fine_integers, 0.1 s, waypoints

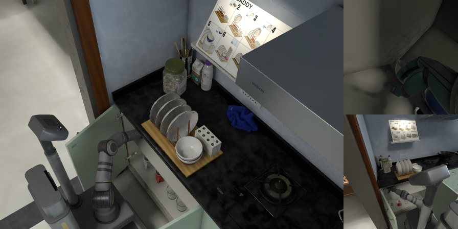R 638 338 495, 38 23 -90, 87 25 43, 24, tips 13 21 105, 18 58 105, 4 58 105. Base. Camera -148 -864 2323, 38 51 -77, 80 -60 0
63789,33829,49454,17146,23377,6220,2427,1259,2074,10465,1759,5772,10497,392,5751,10474,0,0,0

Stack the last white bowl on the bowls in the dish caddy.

67941,31818,51578,15881,22411,7253,2335,1269,2147,10386,1757,5777,10496,392,5764,10480,90,-5,1
